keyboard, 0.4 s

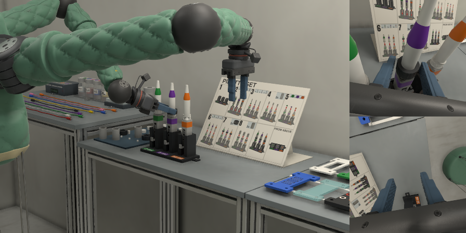R 202 317 1835, 0 100 0, -71 0 -70, 46. L -13 421 2129, 90 37 22, 24 0 -97, 44. Camera 591, 0 20 98, 100 0 0

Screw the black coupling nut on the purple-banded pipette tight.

R> d1 f1 s1 L> d2 f1 s1 q38
